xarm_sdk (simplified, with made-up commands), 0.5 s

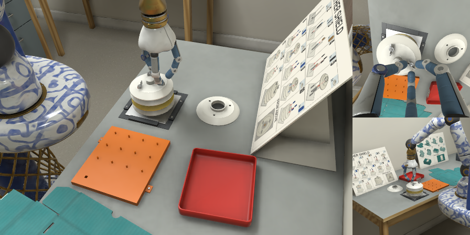R 433 146 115, 0 0 -100, 94 -34 0, 21, tips 0 -18 146, 16 9 146, -16 10 147. Base. Camera 729 -473 614, -28 67 -69, 94 34 -6
arm.set_servo_cartesian([433.2, 146.5, 115.1, 179.7, -0.1, 70.3])
arm.set_gripper_position(126)
arm.move_thumb(0.0, -18.1, 146.2)
arm.move_index(16.2, 9.4, 146.2)
arm.move_middle(-16.0, 9.7, 146.5)
base.move(0.0, 0.0, 0.0)

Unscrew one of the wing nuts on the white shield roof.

arm.set_servo_cartesian([432.6, 146.9, 115.7, 179.9, -0.3, 2.1])
arm.set_gripper_position(128)
arm.move_thumb(0.0, -17.9, 146.8)
arm.move_index(17.2, 9.2, 146.6)
arm.move_middle(-16.8, 10.3, 146.2)
base.move(0.1, -0.1, 0.0)
